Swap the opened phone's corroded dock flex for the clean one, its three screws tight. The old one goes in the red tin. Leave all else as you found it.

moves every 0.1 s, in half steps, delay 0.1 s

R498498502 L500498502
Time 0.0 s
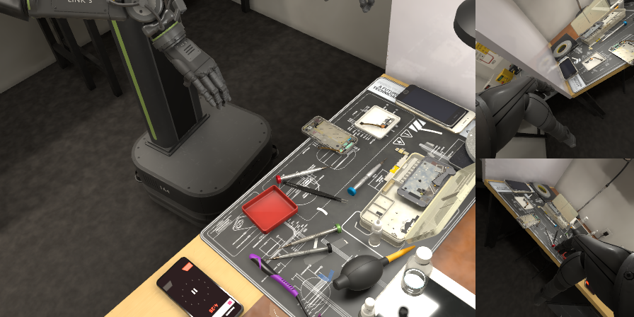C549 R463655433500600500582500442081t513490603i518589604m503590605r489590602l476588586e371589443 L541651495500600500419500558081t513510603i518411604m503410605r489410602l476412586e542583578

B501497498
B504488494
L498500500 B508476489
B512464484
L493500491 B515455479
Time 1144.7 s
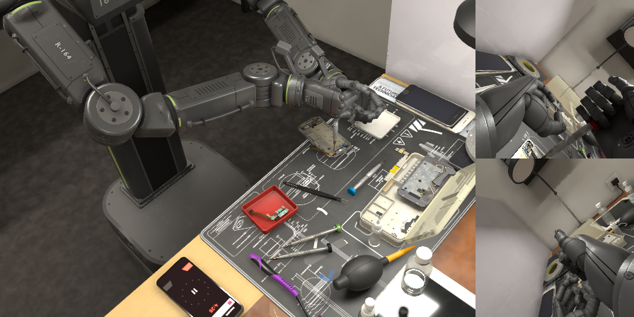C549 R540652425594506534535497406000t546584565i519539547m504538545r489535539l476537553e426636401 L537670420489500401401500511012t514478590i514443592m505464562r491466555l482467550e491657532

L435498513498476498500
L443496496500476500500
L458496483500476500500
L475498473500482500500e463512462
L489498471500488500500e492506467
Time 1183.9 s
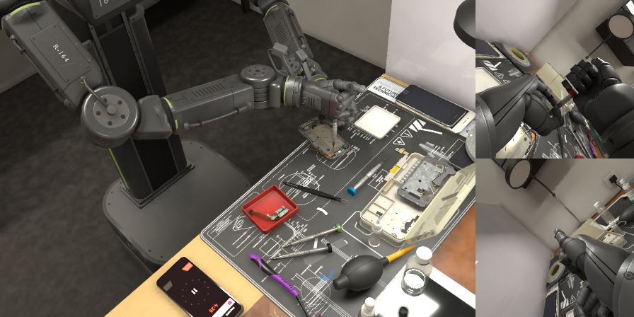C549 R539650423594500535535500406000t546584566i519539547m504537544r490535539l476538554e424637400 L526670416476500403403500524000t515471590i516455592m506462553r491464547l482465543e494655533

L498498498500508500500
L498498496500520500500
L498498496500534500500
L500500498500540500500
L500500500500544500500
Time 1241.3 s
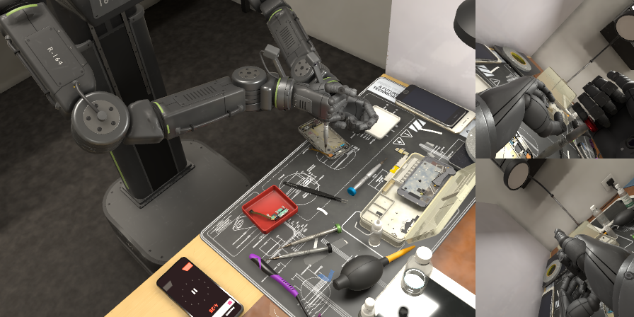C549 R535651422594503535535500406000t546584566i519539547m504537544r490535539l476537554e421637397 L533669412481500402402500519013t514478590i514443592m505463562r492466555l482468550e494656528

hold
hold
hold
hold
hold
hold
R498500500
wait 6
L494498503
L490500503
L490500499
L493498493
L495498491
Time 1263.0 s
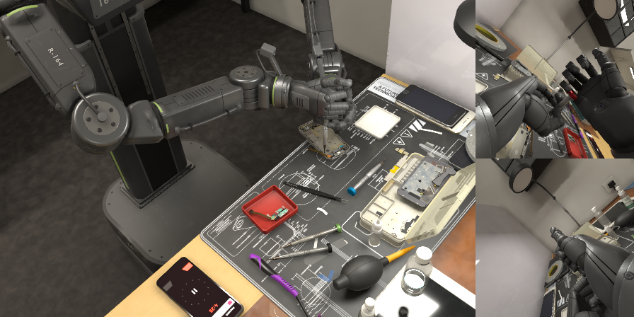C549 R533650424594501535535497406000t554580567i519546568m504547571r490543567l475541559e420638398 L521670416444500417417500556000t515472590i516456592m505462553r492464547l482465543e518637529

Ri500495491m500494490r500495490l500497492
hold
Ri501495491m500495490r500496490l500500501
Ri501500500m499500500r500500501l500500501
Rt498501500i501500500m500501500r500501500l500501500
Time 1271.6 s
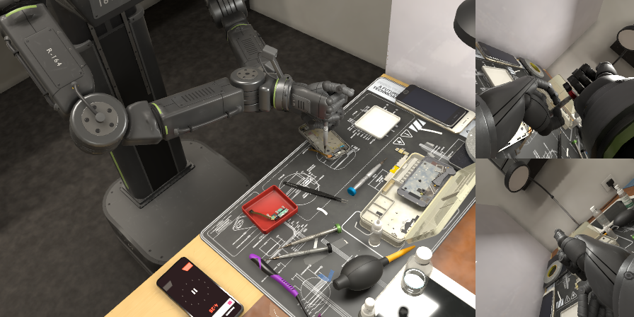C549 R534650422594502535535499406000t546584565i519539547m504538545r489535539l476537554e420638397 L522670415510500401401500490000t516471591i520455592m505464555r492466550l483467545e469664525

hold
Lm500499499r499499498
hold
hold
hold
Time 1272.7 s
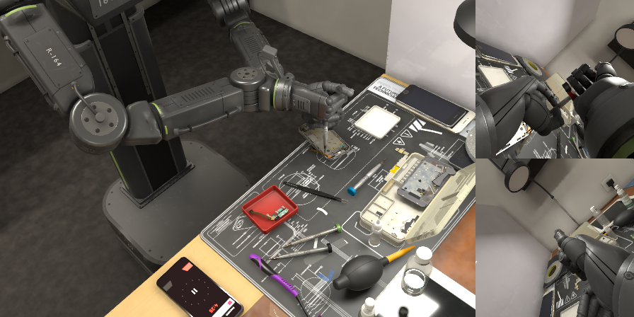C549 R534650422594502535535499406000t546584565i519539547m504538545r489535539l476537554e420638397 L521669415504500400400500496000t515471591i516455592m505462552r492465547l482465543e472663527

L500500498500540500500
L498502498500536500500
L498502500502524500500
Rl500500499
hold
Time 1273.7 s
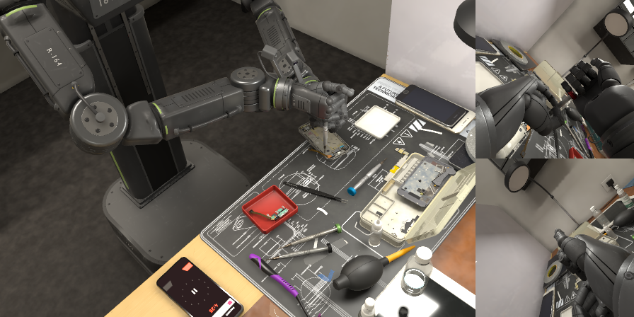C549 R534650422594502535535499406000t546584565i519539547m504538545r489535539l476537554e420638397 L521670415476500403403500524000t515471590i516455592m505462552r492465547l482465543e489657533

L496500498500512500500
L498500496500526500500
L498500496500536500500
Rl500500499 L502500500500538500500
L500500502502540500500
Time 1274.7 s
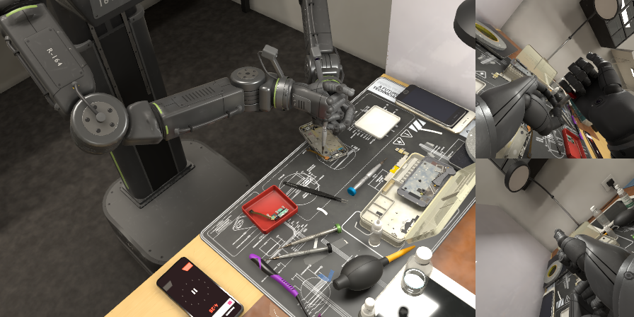C549 R534650422594502535535499406000t546584565i519539547m504538545r489535539l476536554e420638397 L520670415444499417417500556000t515471591i516455592m505462552r492465547l482465543e517637529

hold
hold
hold
hold
L500500502
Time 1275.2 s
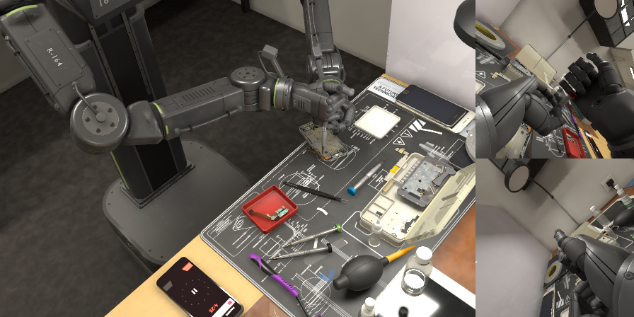C549 R534650422594501534534499406000t546584565i519539547m504538545r489535539l476536554e420638397 L520670415444500417417500556000t515471591i516455592m505462552r492465547l482465543e518637528

hold
L502500502
L502500504i502508494r500499500
R500498500
R500498502 L502500504
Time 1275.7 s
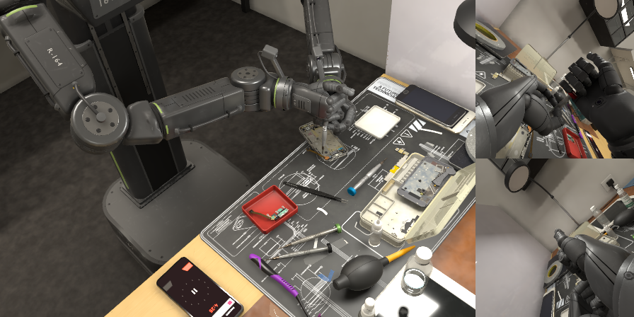C549 R534650422594501534534499406000t546584565i519539547m504538545r489535539l476536554e420638397 L521670415443500417417500557000t515471591i516455592m505462552r492464547l482465543e518637528

R500498502 L502498504
R500500502 L503498506
R500500502 L503498506
L502500504
R500498502 L500498502
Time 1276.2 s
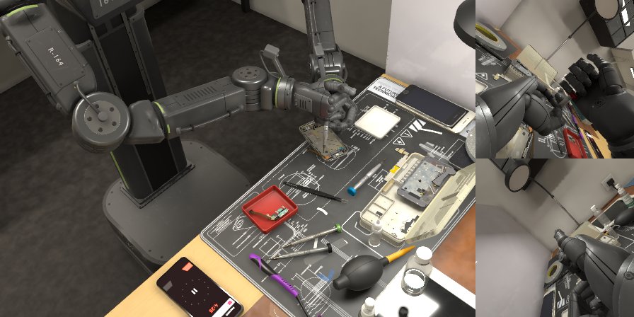C549 R535651422594501534534499406000t546584565i519539547m504538545r489535539l476536554e421638398 L522670416444500417417500556000t516472591i516456592m505462552r492464547l482465543e518636529

hold
L498498500t499493496
hold
hold
hold
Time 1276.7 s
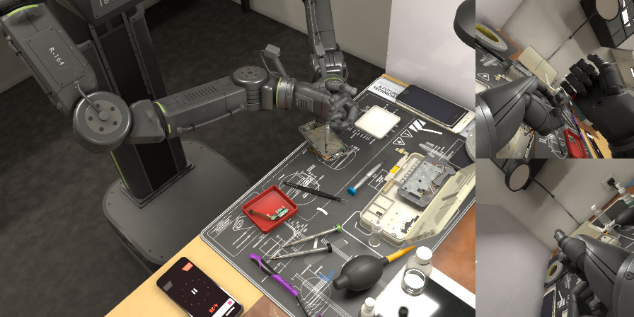C549 R535651422594501535535499406000t546584565i519539547m504538545r489535539l476536554e421638398 L522670416444500417417500556000t515472591i516456591m505462552r492464547l482465543e518636529

hold
hold
R498494500 L498494500
R498490500 L498490500
R498490500 L498490500
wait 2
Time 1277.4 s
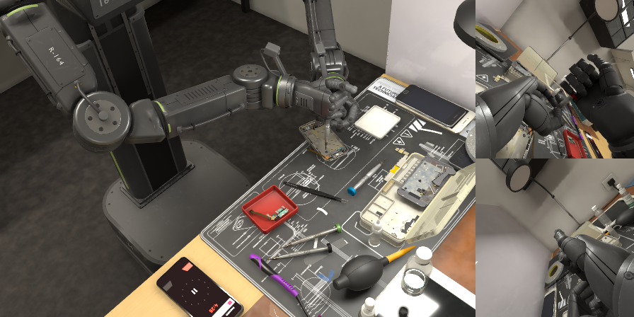C549 R535650422594501535535499406000t546584565i519539547m504538545r489535539l476536554e421638398 L522669416444500417417500556001t515472591i516456591m505462552r492464547l482465543e518636529

hold
Lt499494498i501505497
Lt499498499i500502499
Lt500501500i500499500
L496498500t500502500i500499500
Lt501503500i500498500
Lt500503500i499497500
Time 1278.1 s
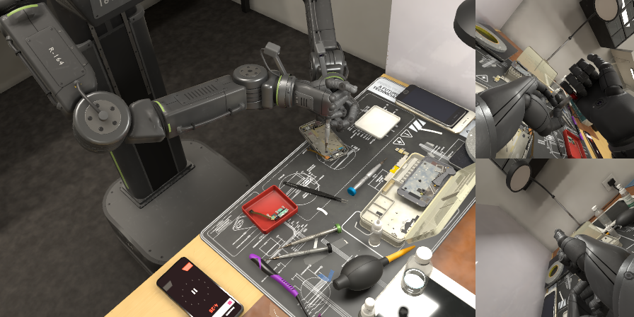C549 R535649422594501535535499406000t546584565i519539547m504538545r489535539l476536554e421637398 L522669416444500417417500556002t515473591i516455592m505462552r492464547l482465543e518636529

Lt500505500i499492500m500501501r500501501l500500501
Lt499506501i499490500m500501505r500500503l501502502
R496498500 Lt499503500m500502506r500502505l500501504
Lm500501507r500501503l500501503
Lm500500505r500502503
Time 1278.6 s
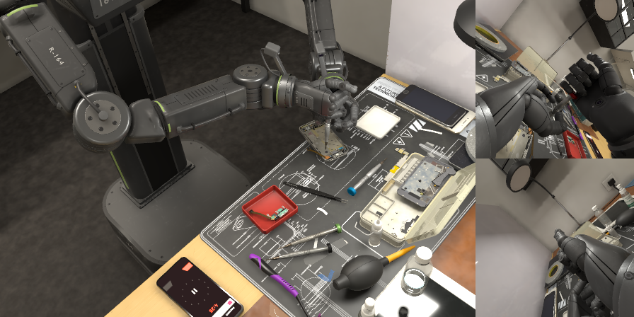C549 R535649423594501535535499406000t546584565i519539547m504538545r489535539l476536554e421637398 L522669416444500417417500556012t515479592i515445592m505463556r492465550l482467545e518636529

Lt500499499m500500504r500501503l500500501
Lr500501503l500500501
Ll500500501
L498498500500498498500r500500502l500500501
L495498507500490498500l500500501
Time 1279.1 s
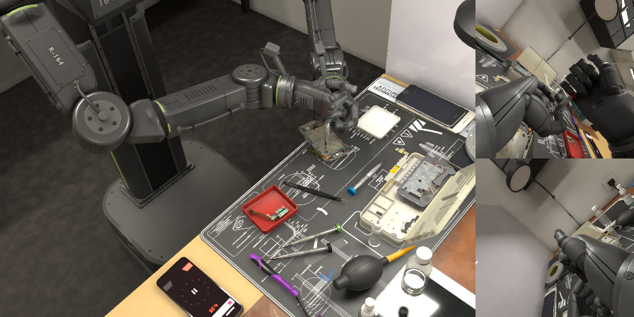C549 R535649423594501535535499406000t546584565i519539547m504538545r489535539l476536554e421637398 L522669416444500417417500556012t515478590i515444592m505464562r492467554l482467547e518636529

L496498515500482500500l500500501
L504496520500476500500l501500502
L516498520500474500500
L533498508500474500500
L544498495500472500500
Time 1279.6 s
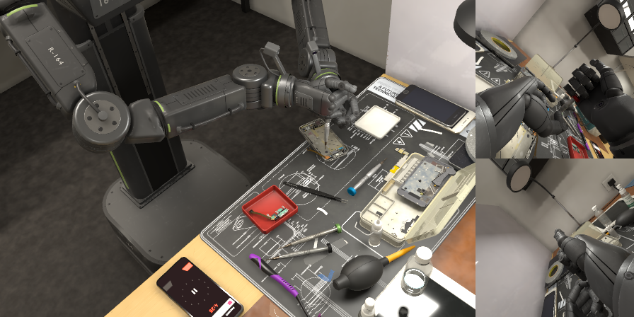C549 R535649423594501535535499406000t546584565i519539547m504538545r489535539l476536554e421637397 L524668419456500410410500544011t515478590i515444592m505464562r492467556l482467550e513641535

L549498484500472500500
L544498477500472500500
L529500469500472500500e443552462
L512500460500474500500e430558452
L503502455500480500500
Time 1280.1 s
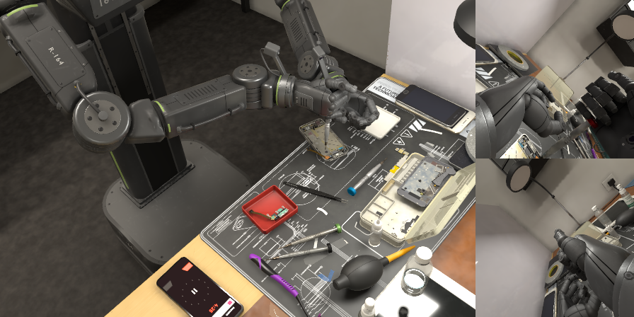C549 R535649423594501535535499406000t546584565i519539547m504538545r489535539l476536554e421637398 L534668414474500403403500526011t515478590i515444592m505464562r492467556l482467550e504649532

L499504456
L498504468
hold
L499500494
hold
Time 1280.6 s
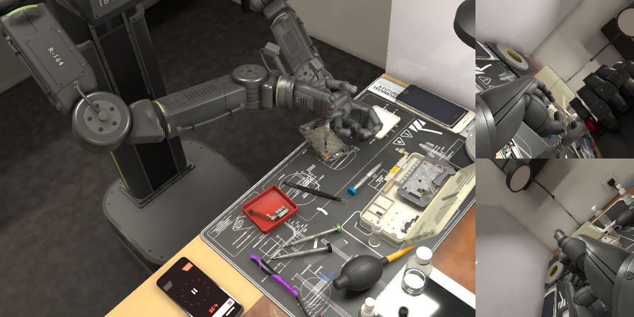C549 R535649422594501535535499406000t546584565i519539547m504538545r489535539l476536554e421637398 L534669407481500402402500519011t515478590i515444592m505464562r492467556l482467550e496655523

hold
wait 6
R492498497500500498500 L490500497
R487498495498500496500 L481500494
R485496494 L479500492
R485496494498500496500e495496491 L485498494
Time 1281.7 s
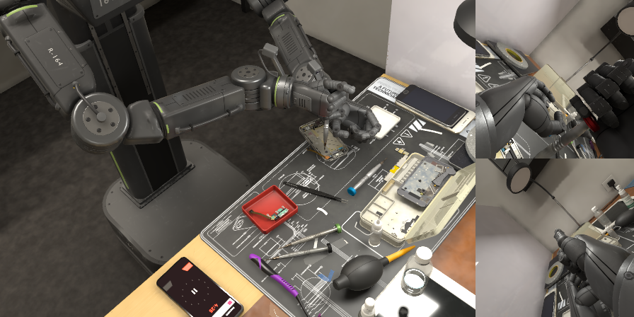C549 R534649422594501535535498406000t546584565i519539547m504538545r489535539l476536554e420638397 L533670406481500402402500519011t515478590i515444592m505464562r492467556l482467550e495656522

L491498495
hold
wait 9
R496500500498500500500
R496502500
R496504500
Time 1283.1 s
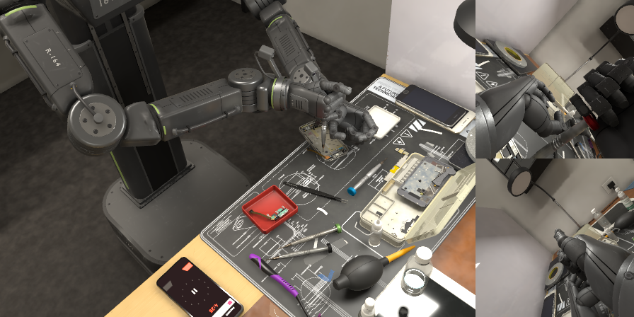C549 R533649421594500535535497406000t546584565i519539547m504538545r489535539l476536554e419637396 L532670406481500402402500519011t515478590i515444592m505464562r492467556l482467550e494657522

hold
hold
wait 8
R498500500
hold
R498500502
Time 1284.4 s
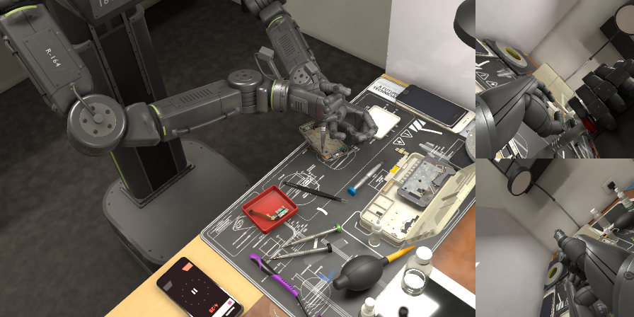C549 R533650421594500535535496406000t546584565i519539547m504538545r489535539l476536554e419638396 L532670406481500402402500519011t515478590i515444592m505464562r492467556l482467550e494657522

hold
hold
R498498500
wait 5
R498500500
hold
hold
hold
hold
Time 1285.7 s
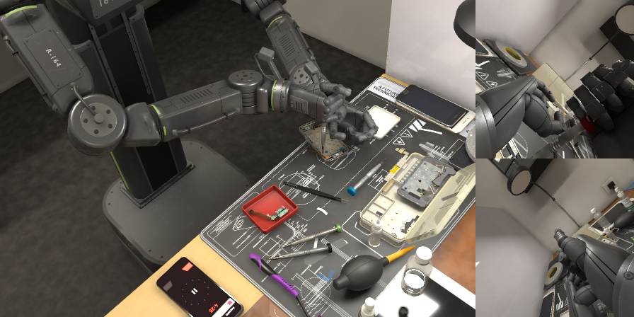C549 R533650421594500535535496406000t546584565i519539547m504538545r489535539l476536554e419638396 L532670406481500402402500519011t515478590i515444592m505464562r492467556l482467550e494657522

hold
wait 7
L502498520
L507496541
L507496562500492500500
L500496566498486500500
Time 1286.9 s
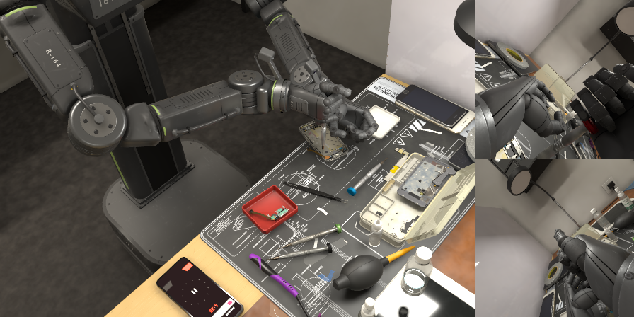C549 R533650421594500535535497406000t546584565i519539547m504538545r489535539l476536554e419638396 L532670408481500402402500519011t515478590i515444592m505464562r492467556l482467550e494657524

L477498559498480500500
L457498545498478498500e431520532
L439498527500476498500e425522517
L433496512500476500500
L441498495500476500500
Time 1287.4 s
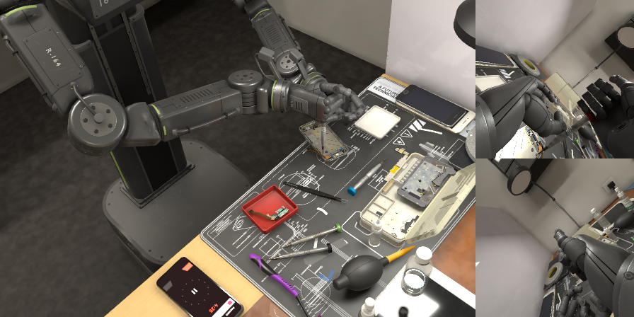C549 R533650421594500535535496406000t546584565i519539547m504538545r489535539l476536554e419638396 L528670420494500400400500506011t515478590i515444592m505464562r492467556l482467550e483660533

L458498481500478500500
L475498473500482500500
R498500500 L489498473500488500500
L498498480
L503498488
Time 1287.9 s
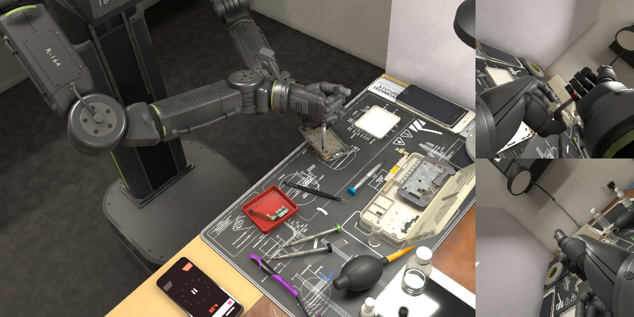C549 R533650421594500535535496406000t546584565i519539547m504538545r489535539l476536554e419638396 L520669416509500400400500491011t515478590i515444592m505464562r492467556l482467550e472663528

hold
hold
hold
L498500500
hold
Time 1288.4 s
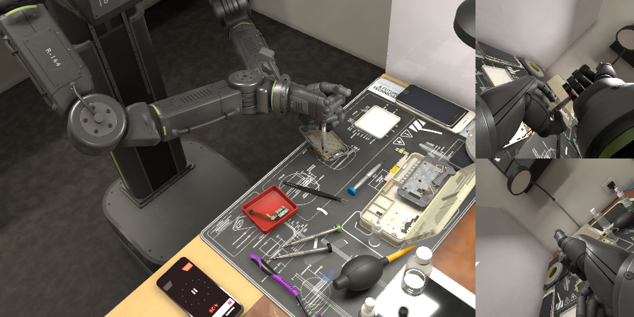C549 R533650421594500535535496406000t546584565i519539547m504538545r489535539l476536554e419638396 L521669415510500401401500490011t515478590i515444592m505464562r492467556l482467550e472664526

hold
hold
hold
R498500500
hold
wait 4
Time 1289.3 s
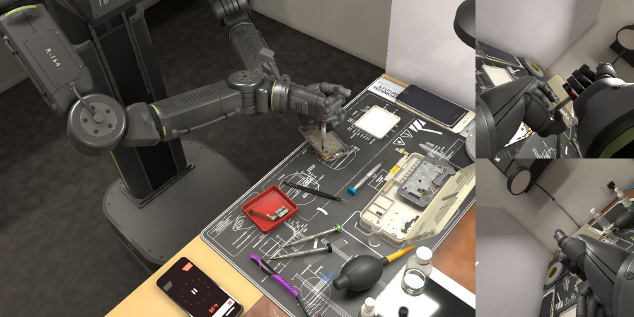C549 R533651421594500535535496406000t546584565i519539547m504538545r489535539l476536554e419638396 L521669415510500401401500490011t515478590i515444592m505464562r492467556l482467550e472664526

hold
Lt500496500i500504500
Lt500495500i500505500
Li500505500
Li501505500
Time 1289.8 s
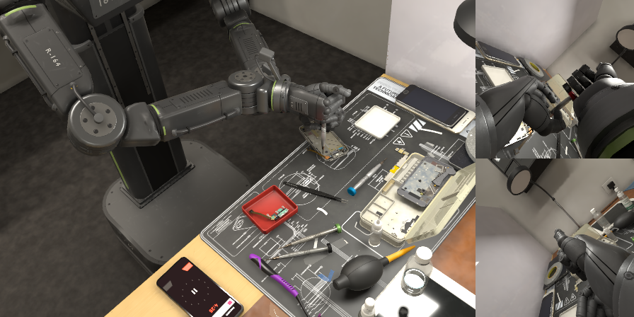C549 R533651421594500535535496406000t546584565i519539547m504538545r489535539l476536554e419638396 L521669415510500401401500490006t515474590i515447592m505464562r492467556l482467550e472664526

Li501505500
Lt500499500i501505500
Lt500498500i500505500
Lt500497500i500505500
Lt500501500i500501500
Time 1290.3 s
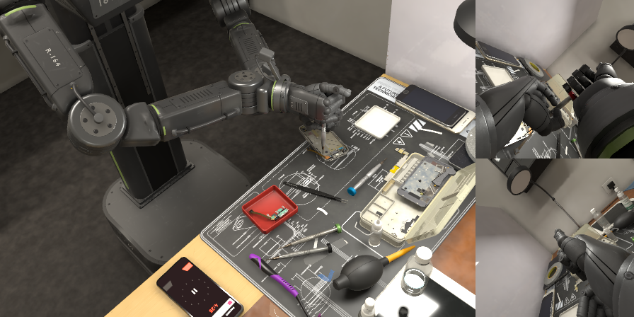C549 R533651421594500535535496406000t546584565i519539547m504538545r489535539l476536554e419638396 L521669415510500401401500490001t515472591i516454592m505464562r492467556l482467550e472664526

Lt500498498i500502498m500500499r500500499
Lt501496497i501504496m500500497r500500497l500500498
Li501503497
Lt501494498i501505498m500500497
Lm500500497r500500498l500500498
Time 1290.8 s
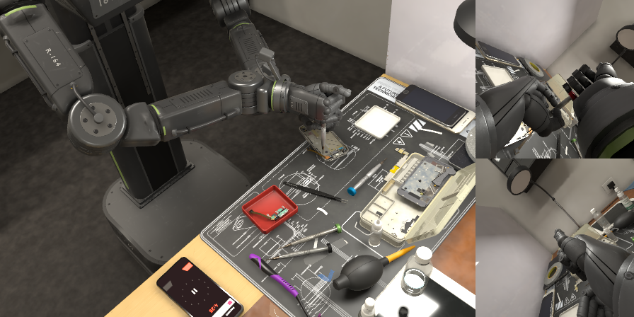C549 R533651421594500535535496406000t546584565i519539547m504538545r489535539l476536554e419638396 L521669415510500401401500490000t515472590i516455591m506464560r492467553l482467548e472664526

Lt501493497i501506497r500500498
L498500500t500492497i501507497m500500497r500500498l500500498
hold
Lm500500497r500500498l501499498
hold
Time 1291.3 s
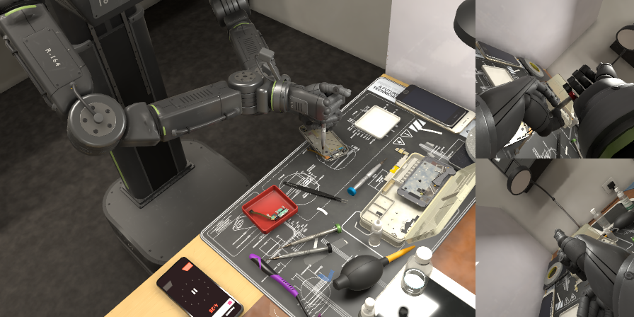C549 R533651421594500535535496406000t546584565i519539547m504538545r489535539l476536554e419638396 L521669415510500401401500490000t515472591i516455592m506464555r492467551l482466546e472664526

hold
L500502498t501492496m500499499r500499498l500500498
hold
hold
hold
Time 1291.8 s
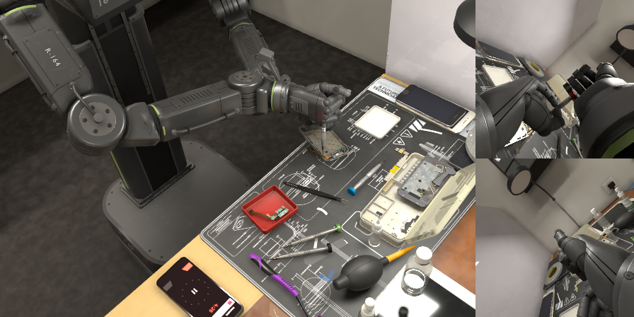C549 R533651421594500535535496406000t546584565i519539547m504538545r489535539l476536554e419638396 L521670415510500401401500490000t515472591i516455592m506463553r492466548l482466543e472664526

hold
Lm500499499r499499499l500499500
hold
hold
hold
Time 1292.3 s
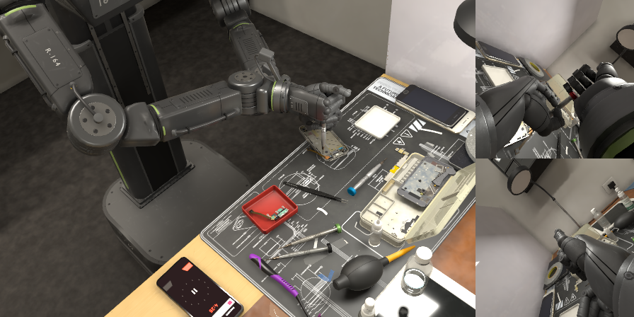C549 R533651421594500535535496406000t546584565i519539547m504538545r489535539l476536554e419637396 L521670415510500401401500490001t515472591i516455592m506462552r491465547l482465543e472664526

hold
hold
hold
hold
L500502500500512500500
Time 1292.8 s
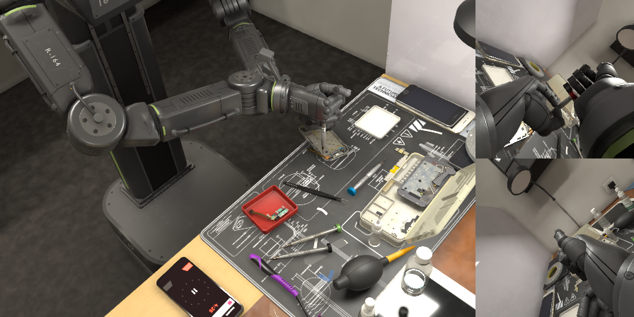C549 R533651421594500535535496406000t546584565i519539547m504538545r489535539l476536554e419637396 L521670415510500401401500490001t515472591i516455592m506462552r491465547l482465543e472664526

L500504500500524500500
L502502498500534500500
L502502498500536500500
L502500498500538500500
L500500498500536500500
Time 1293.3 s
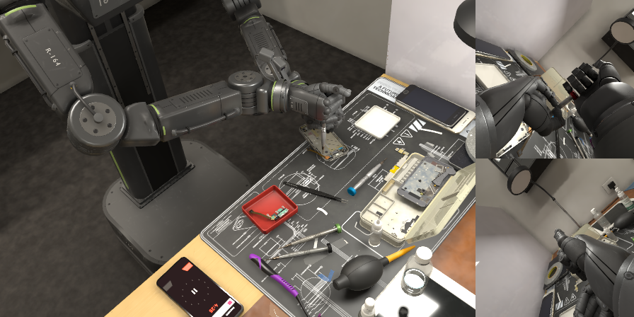C549 R533651421594500535535496406000t546584565i519539547m504538545r489535539l476537554e419638396 L521670414491500400400500509001t516472591i516455592m506462552r491465547l482465543e479662529

L500500498500526500500
hold
L498500500
hold
hold
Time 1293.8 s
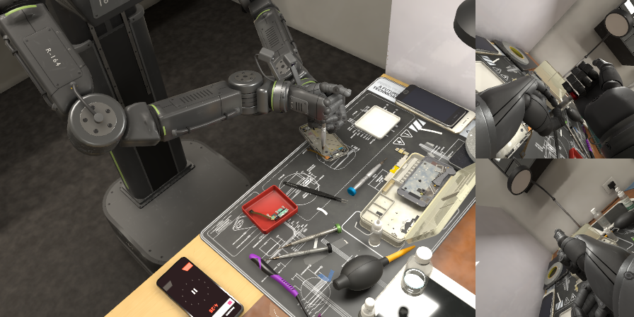C549 R533651421594500535535496406000t546584565i519539547m504538545r489535539l476537554e419637396 L520670414478500403403500522001t516472591i516455592m506462552r491465547l482465543e488658532

hold
hold
hold
hold
L498500498500510500500
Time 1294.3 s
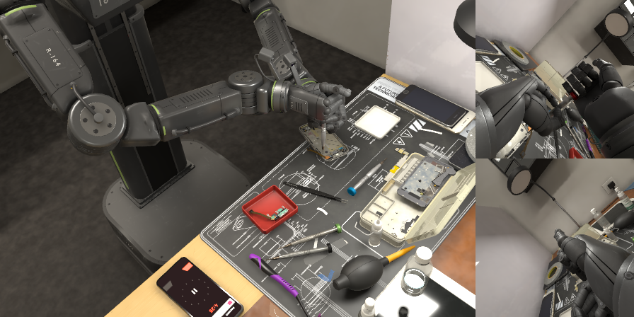C549 R533651421594500535535496406000t546584565i519539547m504538545r489535539l476537554e419638396 L520670414477500403403500523001t516472591i516455592m506462552r491465547l482465543e488658532

L498500498500520500500t499492496i502507495r500499500
L498500498500526500500
L500500498500528500500
hold
hold
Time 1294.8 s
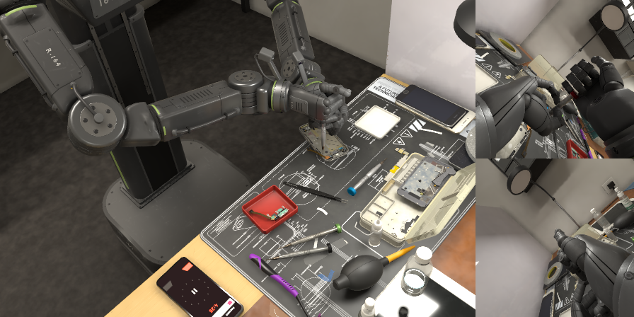C549 R533651421594501535535496406000t546584565i519539547m504538545r489535539l476536553e419638396 L520670414464499407407500536000t515471590i522455592m506462552r491464547l482465543e501651533

L498498502502504498500
hold
hold
hold
hold
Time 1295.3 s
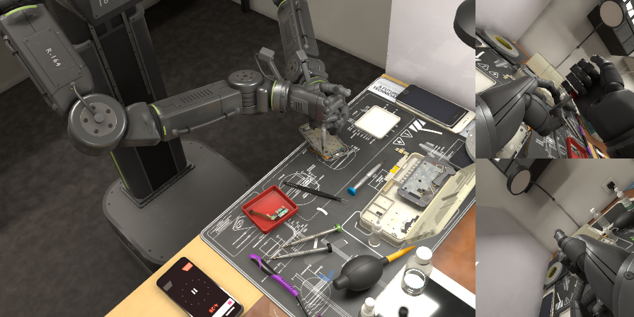C549 R533651421594500534534497406000t546584565i519539547m504538545r489535539l476536554e419638396 L520670414461500408408500539000t515472590i522456592m506462552r491464547l482465543e505648533

Lt500493497
hold
hold
Lt501492497i496508494
hold
hold
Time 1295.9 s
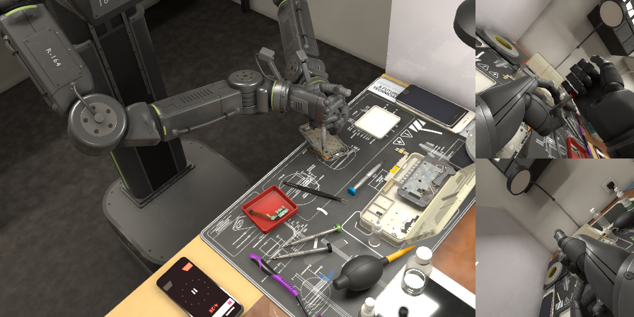C549 R533651421594500534534497406000t546584565i519539547m504538545r489535539l476536554e419638396 L520670414461500408408500539000t515471590i520455592m506462552r491464547l482465543e505648533

L498500500498506500500i501507496
L498500498498516500500
L498500498500524500500
L498500498500528500500
L498498500502524500500
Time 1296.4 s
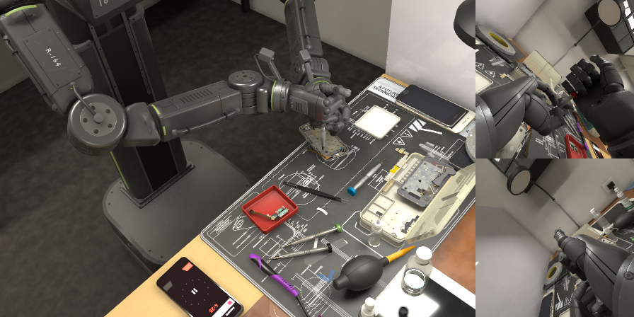C549 R533651421594500534534496406000t546584565i519539547m504538545r489535539l476536554e419638396 L520670414454499411411500546000t516471591i518456592m506462552r491464547l482465543e510644531

hold
hold
R498498500
hold
hold
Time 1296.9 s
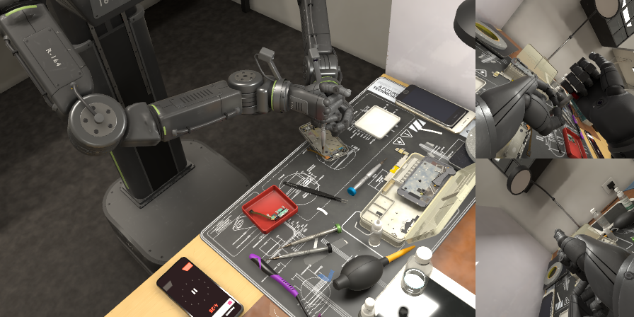C549 R533651421594501534534497406000t546584565i519539547m504538545r489535539l476536554e419638396 L520670414445500416416500555000t516471591i518455592m506462552r491464547l482465543e516638529

hold
hold
hold
hold
hold
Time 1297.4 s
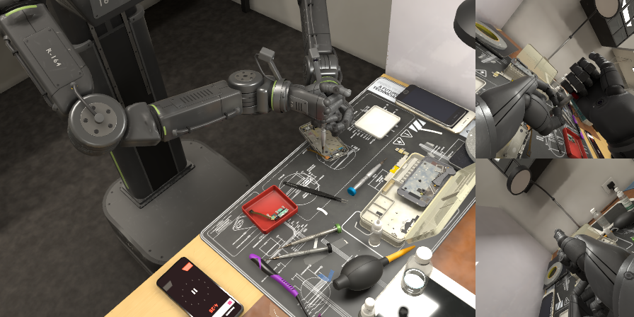C549 R533651421594501534534497406000t546584565i519539547m504538545r489535539l476536554e419638396 L520670414445500416416500555000t516471591i518455592m506462552r491464547l482465543e516638529

L498498498498508498500
L500500498498516498500
L500500498500522500500
L500498498500522500500
hold
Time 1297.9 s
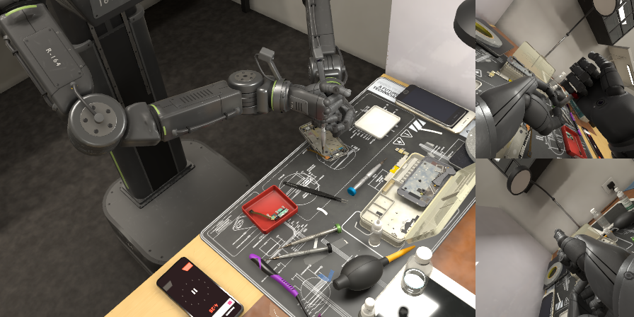C549 R533651421594500534534496406000t546584565i519539547m504538545r489535539l476536554e419638396 L520670414440499420420500560000t516471591i518455592m506462552r491464547l482465543e519635526

L498498500
hold
hold
hold
hold
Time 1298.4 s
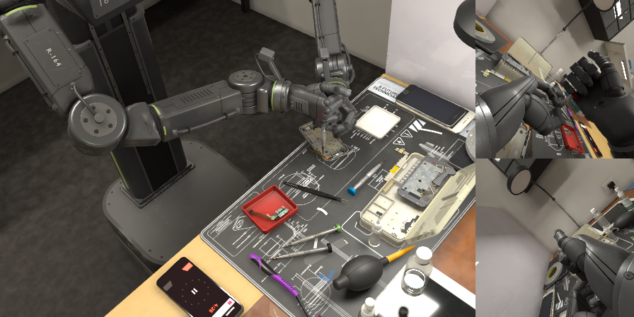C549 R533651421594500535535496406000t546584565i519539547m504538545r489535539l476536554e419638396 L520670414435499424424500565000t516471591i518455592m506462552r491464547l482465543e522633524

hold
hold
hold
hold
hold
